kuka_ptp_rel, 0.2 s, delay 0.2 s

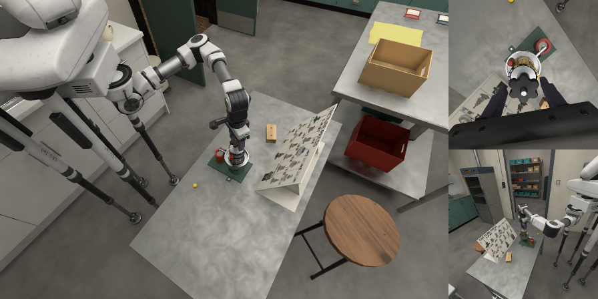R joints -38 101 83 111 77 93 80, 671 -146 231, 0 0 -100, -44 90 0, 63. Torso joints 677. Base. Camera 646 -635 928, -3 54 -84, 100 -2 -5

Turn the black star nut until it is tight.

PTP_REL {A1 -0.20, A2 2.03, A3 1.37, A4 -0.11, A5 -1.44, A6 -2.03, A7 -23.15}
